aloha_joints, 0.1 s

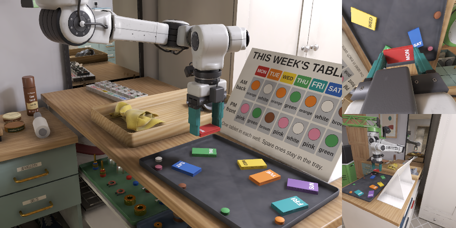R joints 14 79 88 118 -81 -96 -19, 433 -353 114, 0 -1 -100, -93 37 0, 69. Torso joints 446. Base. Camera -364 -707 464, 81 47 -34, 50 -87 0
[0.242, 1.384, 1.542, 2.062, -1.418, -1.674, -0.340, 0.73, 0.446, 0.000, 0.000, 0.000]

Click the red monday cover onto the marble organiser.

[0.048, 1.380, 1.563, 2.185, -1.424, -1.683, -0.272, 0.63, 0.446, 0.000, 0.000, 0.000]
